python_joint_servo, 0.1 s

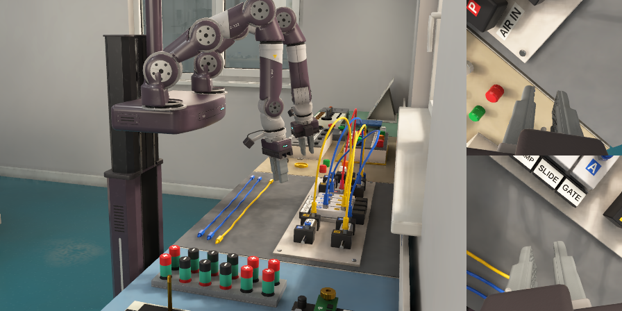R joints -19 52 1 126 -14 -8 -14, 389 -65 129, 14 8 -99, 74 -68 4, 21. L joints 17 37 32 102 -94 13 16, 399 344 125, 9 26 -96, -85 -48 -21, 21. Torso joints 832. Base. Camera 715 -1543 559, -30 92 -23, 95 31 0
right.servo_j([-0.337, 0.910, 0.015, 2.194, -0.247, -0.144, -0.248])
right.gripper.move(0.021)
left.servo_j([0.295, 0.652, 0.566, 1.774, -1.636, 0.226, 0.287])
left.gripper.move(0.021)
torso.move(0.832)
base.move(0.000, 0.000, 0.000)

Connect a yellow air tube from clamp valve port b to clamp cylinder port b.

right.servo_j([-0.253, 0.837, 0.158, 2.123, -0.254, -0.012, -0.431])
left.servo_j([0.220, 0.651, 0.584, 1.818, -1.617, 0.300, 0.281])
